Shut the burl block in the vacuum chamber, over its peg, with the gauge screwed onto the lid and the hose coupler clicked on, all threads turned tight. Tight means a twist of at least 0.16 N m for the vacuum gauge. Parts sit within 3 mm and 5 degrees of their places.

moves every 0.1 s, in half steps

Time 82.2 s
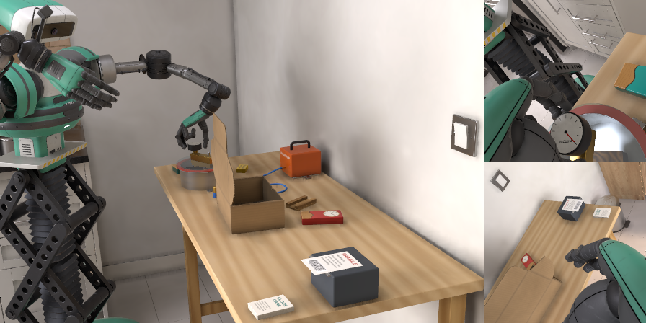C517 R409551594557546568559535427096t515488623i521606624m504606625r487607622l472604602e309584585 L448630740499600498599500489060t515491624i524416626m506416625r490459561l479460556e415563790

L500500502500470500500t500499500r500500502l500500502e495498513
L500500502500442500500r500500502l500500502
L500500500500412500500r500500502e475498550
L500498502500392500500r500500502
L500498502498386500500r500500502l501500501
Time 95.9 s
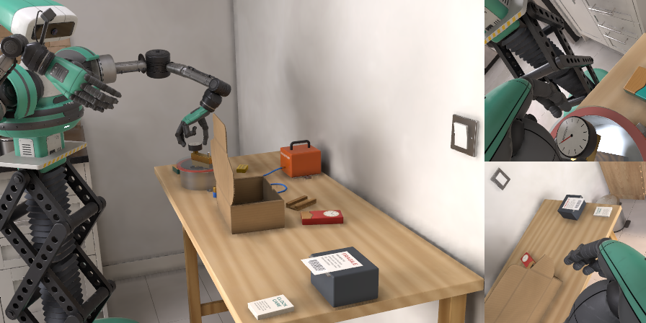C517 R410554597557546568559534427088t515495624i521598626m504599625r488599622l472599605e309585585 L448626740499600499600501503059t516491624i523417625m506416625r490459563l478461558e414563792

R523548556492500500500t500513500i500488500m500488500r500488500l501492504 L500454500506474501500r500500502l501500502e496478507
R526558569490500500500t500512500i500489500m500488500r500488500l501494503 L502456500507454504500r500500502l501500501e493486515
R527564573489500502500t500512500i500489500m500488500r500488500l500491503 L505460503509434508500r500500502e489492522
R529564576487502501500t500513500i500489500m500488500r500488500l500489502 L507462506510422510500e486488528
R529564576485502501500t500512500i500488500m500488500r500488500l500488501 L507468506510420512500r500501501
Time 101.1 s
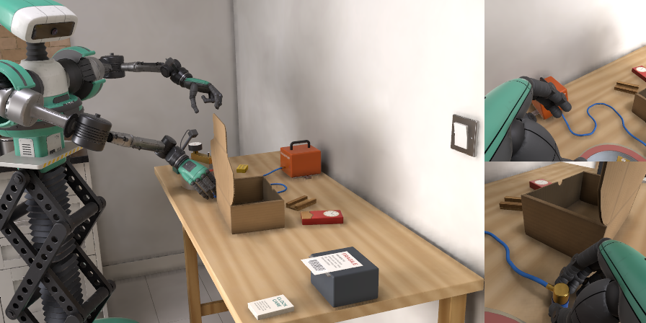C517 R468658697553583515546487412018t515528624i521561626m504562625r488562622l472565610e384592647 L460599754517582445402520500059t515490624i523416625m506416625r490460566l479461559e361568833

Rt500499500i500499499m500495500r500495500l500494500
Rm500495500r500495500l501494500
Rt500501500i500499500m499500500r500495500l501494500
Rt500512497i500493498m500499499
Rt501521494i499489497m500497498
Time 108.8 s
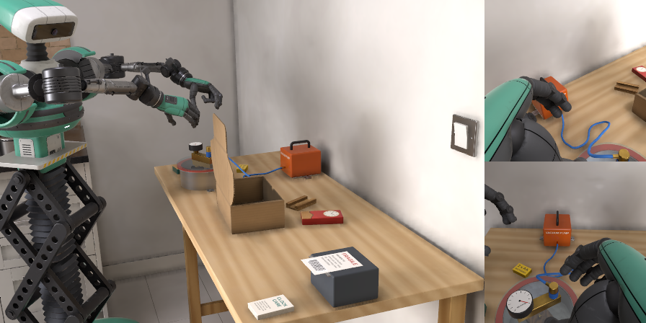C517 R444603719512581557599488496054t515512624i521581625m504582625r487582621l472584609e378554615 L460599754517582445402520500059t515490624i523416625m506416625r490460566l479461559e361569833

hold
hold
hold
hold
hold
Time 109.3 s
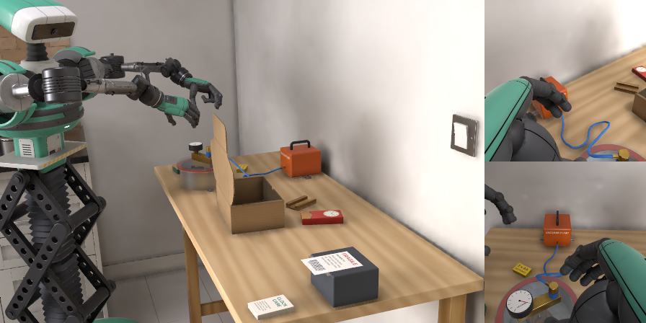C517 R444603719512581557599488496054t515512624i521581625m504582625r487582621l472584609e378554615 L460599754517582445402520500059t515490624i523416625m506416625r490460566l479461559e361569833

hold
hold
hold
hold
hold
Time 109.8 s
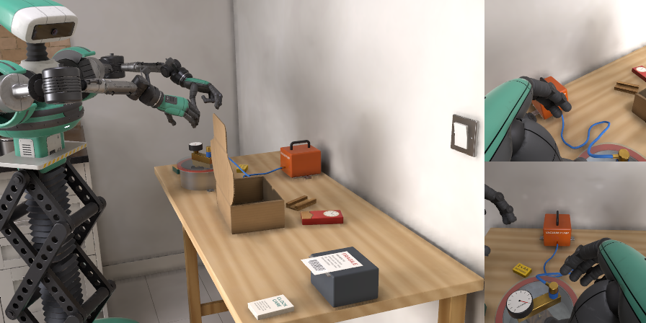C517 R444603719512581557599488496054t515512624i521581625m504582625r487582621l472584609e378554615 L460599754517582445402520500059t515490624i523416625m506416625r490460566l479461559e361569833

done
